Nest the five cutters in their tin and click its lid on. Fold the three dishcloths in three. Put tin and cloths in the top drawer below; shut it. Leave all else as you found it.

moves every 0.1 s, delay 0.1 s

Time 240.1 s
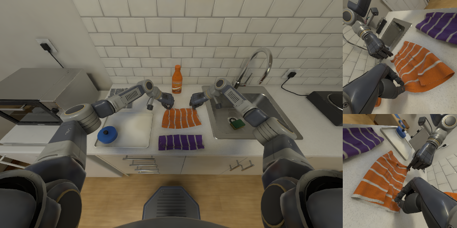C551 R539643381500598520400500500000t509546622i521546624m506544572r490540564l479539558e590589301 L494642380500597524400500501000t515460625i518445627m507455563r490457556l478458551e420581311 E500552

R500500500500501500500t502483502i499516504m500500501r500500501l500500501
R499500501499501500500t502476502i498524503m500500503r500500502l500500502
R499500502498501500500t502480501i498521501
R499500503499502500500i498512499
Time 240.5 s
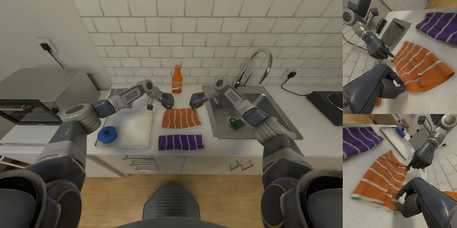C551 R539644381500598519400499501006t511532623i520561628m506543573r490540565l479539558e589589302 L494642380500597524400500501000t515460625i518445627m507455563r490457556l478458551e420581311 E500552

R498501503499502500500t502496500
R499501503498502500500i498501499
R499500502i498500499
R498501502499502501500i498499499
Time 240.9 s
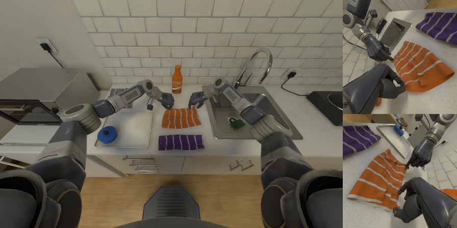C551 R539644383500599516400500504023t513521623i518573626m506544574r490540566l479539559e587588304 L494642380500597524400500501000t515460625i518445627m507455563r490457556l478458551e420581311 E500552

R499501503499502501500t501501501
R499500502498502500500
R499500502
R499500502499501500500t501501500i499500500
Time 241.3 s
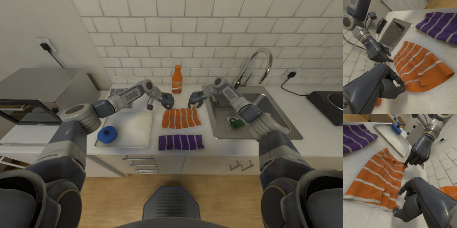C551 R538645385500599514400499507022t514521624i516572626m506544574r490540566l479539559e585587305 L494642380500597524400500501000t515460625i518445627m507455563r490457556l478458551e420581311 E500552

R499500501
R499499500500501500500t501500500
hold
hold
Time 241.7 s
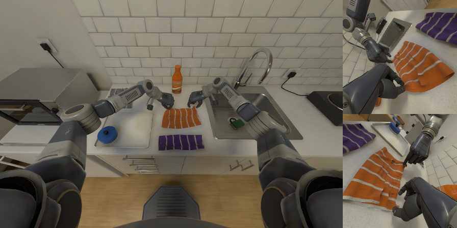C551 R538645386500599513400499508021t515522624i515572626m506544574r490540566l479539559e583586307 L494642380500597524400500501000t515460625i518445627m507455563r490457556l478458551e421581311 E500552

hold
R500502498
R500504498
R500507498
R500509498
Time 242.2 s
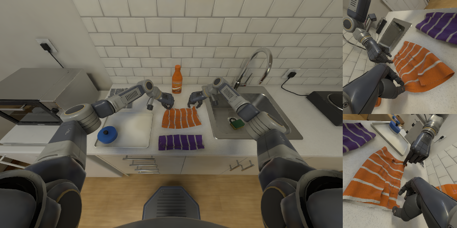C551 R538646386500599513400499509021t515522624i515572626m506544574r490540566l479539559e583587306 L494642380500597524400500501000t515460625i518445627m507455563r490457556l478458551e420581311 E500552

R500510498
R500510498
R499507498
R499504498
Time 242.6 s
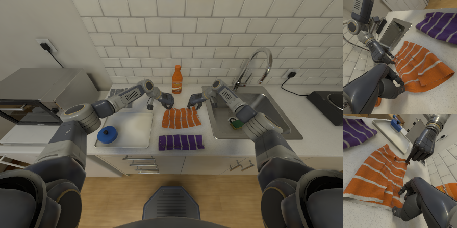C551 R538651386500599513400499508021t515522624i515572626m506544574r490540566l479539559e582589306 L494642380500597524400500501000t515460625i518445627m507455563r490457556l478458551e420581311 E500552

R500503498
Ri500499500
hold
hold
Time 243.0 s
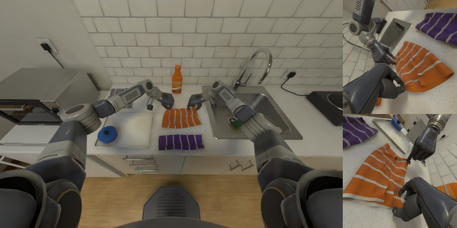C551 R538652386500599513400499509021t515522624i515572626m506544574r490540566l479539559e581589307 L494642380500597524400500501000t515460625i518445627m507455563r490457556l478458551e421581311 E500552

Rt500504500i500494500
hold
Rt500504500i500494500
Rt501504500i501494500
Rt501504500i501494500
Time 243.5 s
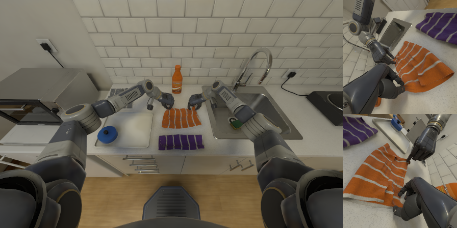C551 R538652386500599513400499509017t514524624i515568626m506544574r490540566l479539559e581589307 L494642380500597524400500501000t515460625i518445627m507455563r490457556l478458551e421581311 E500552

Ri501493499
Rt500504500i500493499
Rt500504500i500494500
hold
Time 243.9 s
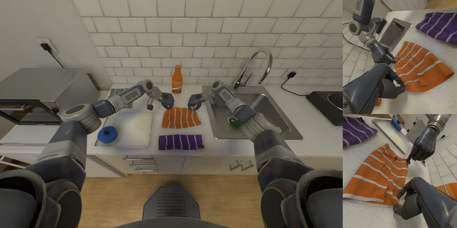C551 R538652386500599513400499509009t515528624i516561625m506544574r490540566l479539559e581589307 L494642380500597524400500501000t515460625i518445627m507455563r490457556l478458551e421581311 E500552

Rt501504500i501494500
Rt501504500i501493499
Rt500504500i501493499
R502503498t500504500i501495499
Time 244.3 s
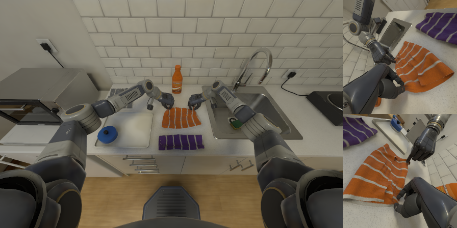C551 R538652386499599513400498508003t515532624i516557626m506544574r490540566l479539559e581589307 L494642380500597524400500501000t515460625i518445627m507455563r490457556l478458551e421581311 E500552

R502503498t500504500i500498499
Rt500505500
Rt500505500
Rt500505500
